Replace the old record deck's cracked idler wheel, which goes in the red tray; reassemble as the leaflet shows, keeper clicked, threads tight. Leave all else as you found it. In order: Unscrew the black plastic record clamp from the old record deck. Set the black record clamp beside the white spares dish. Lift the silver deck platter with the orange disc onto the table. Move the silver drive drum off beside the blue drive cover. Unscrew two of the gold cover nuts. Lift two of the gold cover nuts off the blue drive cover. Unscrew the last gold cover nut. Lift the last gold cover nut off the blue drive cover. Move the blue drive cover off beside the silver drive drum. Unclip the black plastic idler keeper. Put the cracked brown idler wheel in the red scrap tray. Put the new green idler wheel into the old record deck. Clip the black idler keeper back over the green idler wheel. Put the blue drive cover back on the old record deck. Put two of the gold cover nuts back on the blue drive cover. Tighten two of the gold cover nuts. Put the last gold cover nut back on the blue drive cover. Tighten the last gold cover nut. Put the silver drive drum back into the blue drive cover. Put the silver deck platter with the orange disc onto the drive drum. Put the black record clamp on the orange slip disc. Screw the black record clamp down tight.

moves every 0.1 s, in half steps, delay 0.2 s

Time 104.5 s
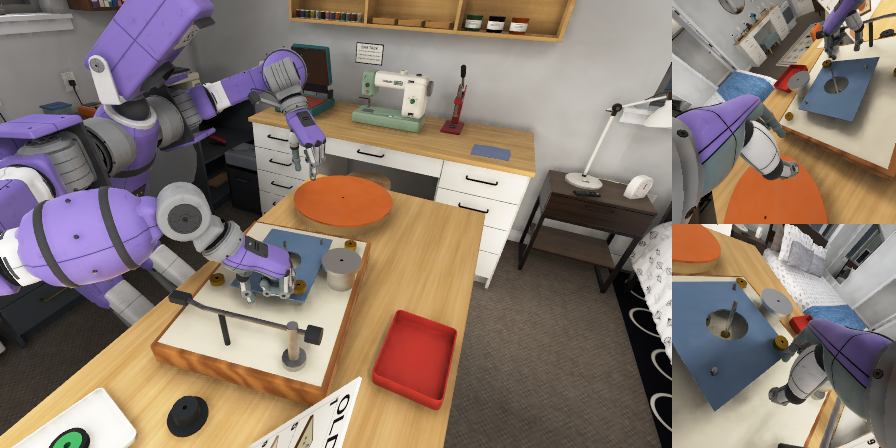C535 R480615358500600500598500518030t515515624i515577625m506543574r490540566e389574324 L487594441500600500435500576028t515483624i515423625m507457574r490460566e459556533

R504500538
R491500537i502500500
R477500530i503495501
R467500519i503492501
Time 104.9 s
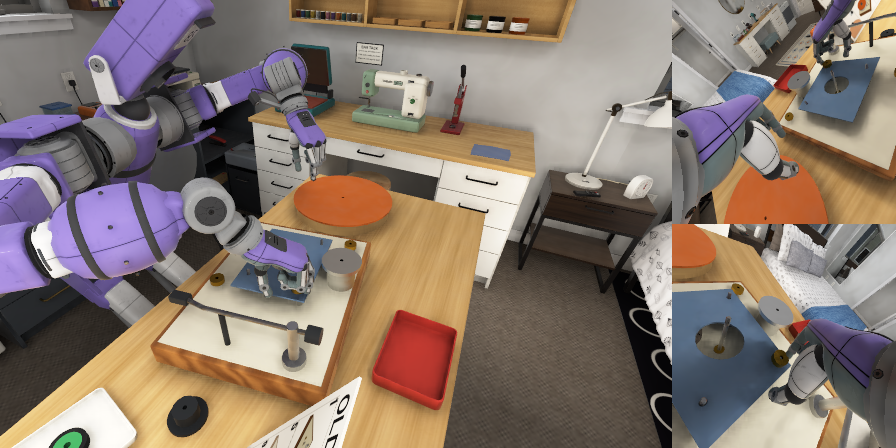C535 R484615364500600500598500518035t515515624i513586625m506543574r490540566e393572325 L487594441500600500435500576028t515483624i515423625m507457574r490460566e459556534

R454500501i502489500
R450502480i500487500
R476502453i499489499
R512500442i499498500
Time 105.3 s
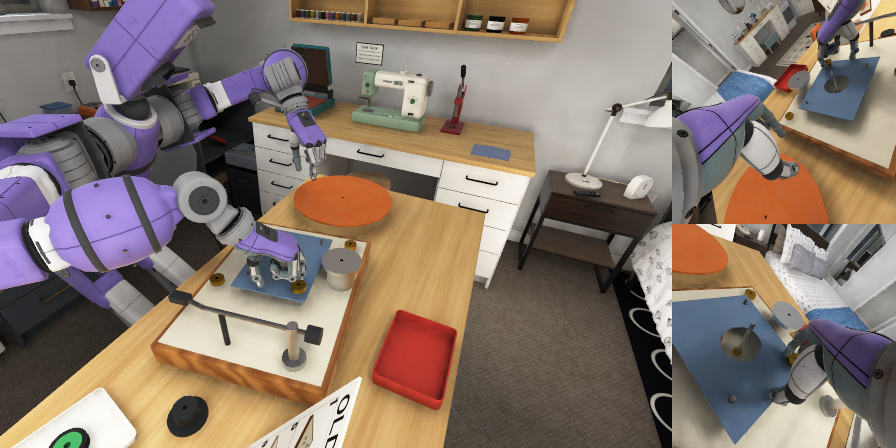C535 R476615367500600500598500519033t515514624i517581626m506543574r490540566e386573324 L487594441500600500435500576028t515483624i515423625m507457574r490460566e459556534

R539500468i499503500
R546500503
R534500527
R521500534i500503500
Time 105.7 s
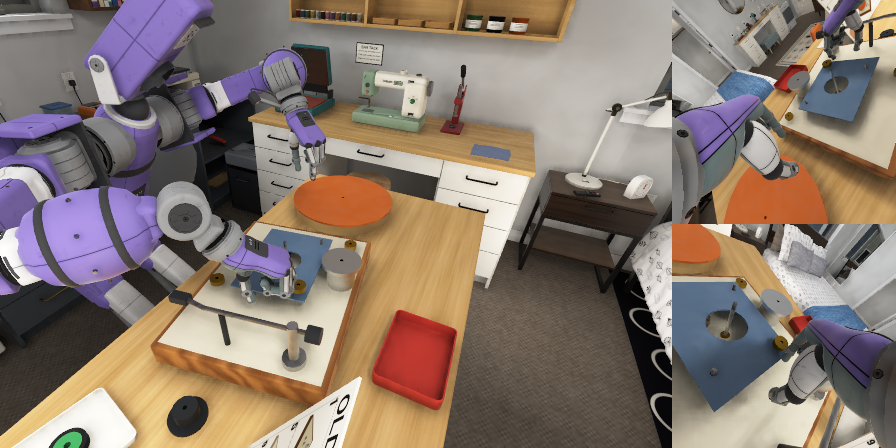C535 R480615358500600500598500518030t515515624i515577625m506543574r490540566e389573324 L487594441500600500435500576028t515483624i515423625m507457574r490460566e459556533

R505500536
R491500537i502500500e507492503
R476500531i503495500
R467500519i503491501
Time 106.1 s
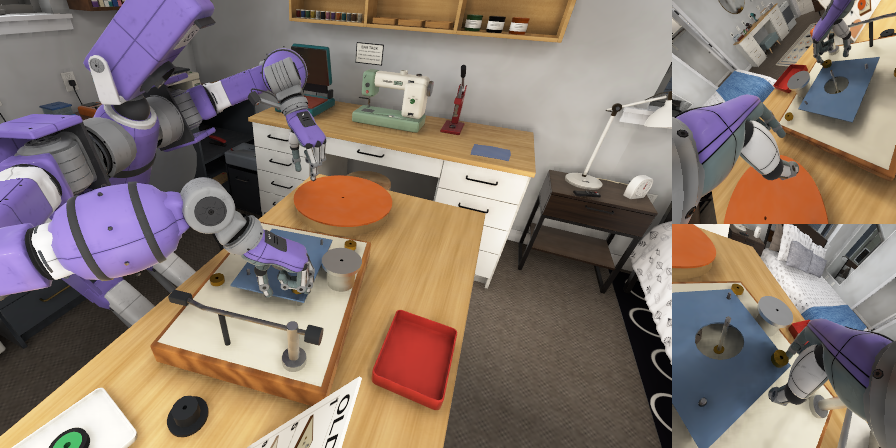C535 R484615364500600500598500517035t515515624i513586625m506543574r490540566e393573325 L487594441500600500435500576028t515483624i515423625m507457574r490460566e459556534

R452502500i502489500
R450502480i501488500
R476502453i499490499
R511500442i499499500
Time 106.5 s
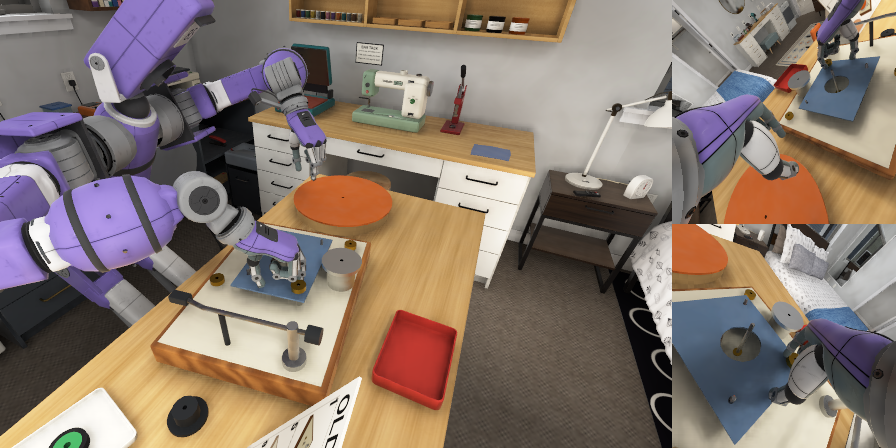C535 R476615367500600500598500519032t515514624i517580625m506543574r490540566e386573324 L487594441500600500435500576028t515483624i515423625m507457574r490460566e459556534

R538500470i499503500
R546500503
R537500526
R523500535i500505501
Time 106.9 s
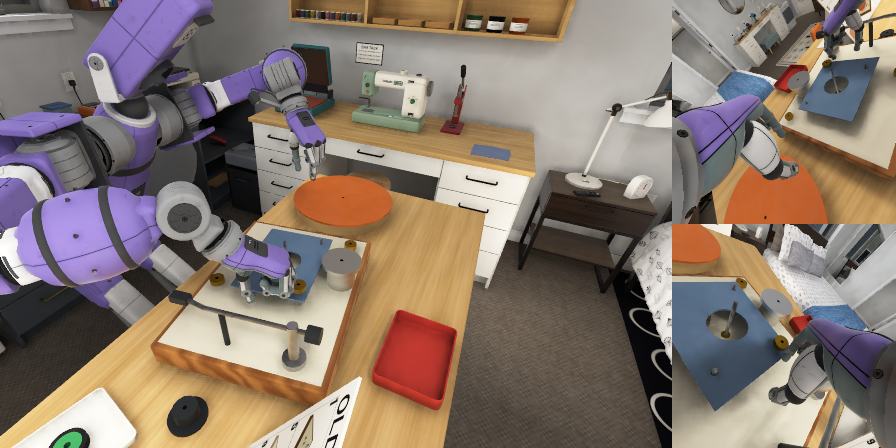C535 R480615359500600500598500518030t515515624i515576625m506543574r490540566e389573324 L487594441500600500435500576028t515483624i515423625m507457574r490460566e459556534

R507500537i500505501e519492506
R491500537i502501500
R477500530i503496500
R465500518i503492500
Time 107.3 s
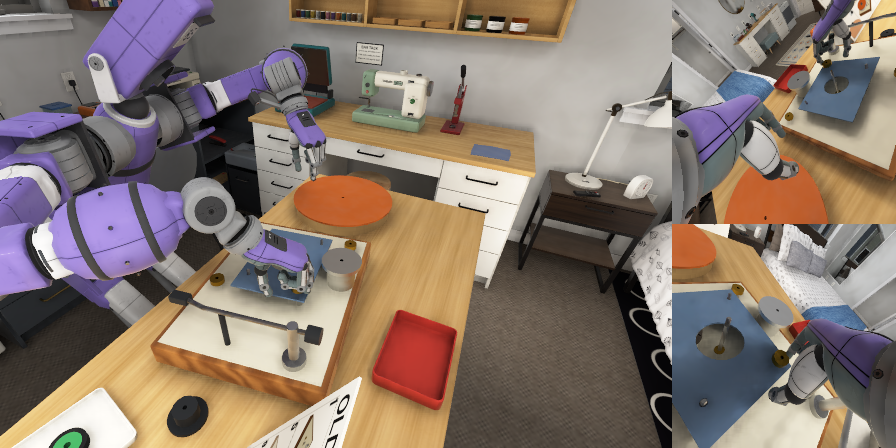C535 R484615364500600500598500518035t515515624i513586625m506543574r490540566e393572325 L487594441500600500435500576028t515483624i515423625m507457574r490460566e459556534

R452500500i502490500
R451502478i501488500
R478502452i499490500
R512502444i499498500
